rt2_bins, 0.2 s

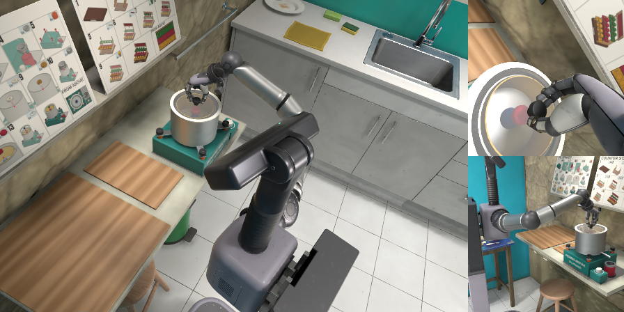R 523 -358 252, 1 0 -100, 95 32 1, 25, tips 13 19 105, 21 56 106, 5 57 105, -8 36 49. Base. Camera -54 388 1020, 31 -60 -74, -79 -60 16

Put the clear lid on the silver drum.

0 122 125 138 128 128 128 150 128 124 128 128 132 128 128 132 128 128 128 129 128 128 128
